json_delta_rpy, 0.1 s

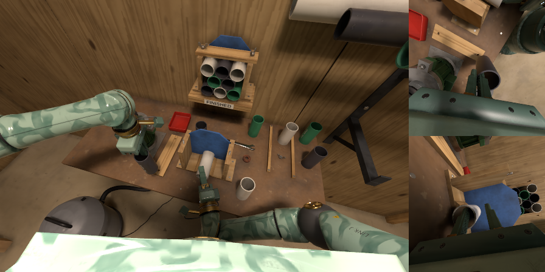R 377 29 63, 97 24 -4, 4 0 100, 36. L 396 224 174, 3 -4 -100, -100 -1 -3, 4. Base. Head 3 54. Camera 115 4 663, 59 3 -81, 5 -100 0

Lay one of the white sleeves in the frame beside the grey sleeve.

{"right": {"position": {"x": -9.9, "y": -0.5, "z": 3.3}, "rotation": {"roll": 0.3, "pitch": 0.1, "yaw": -0.5}}, "left": {"position": {"x": -13.7, "y": -24.6, "z": 3.1}, "rotation": {"roll": -2.9, "pitch": -2.9, "yaw": -1.3}, "grip": 0.00}}
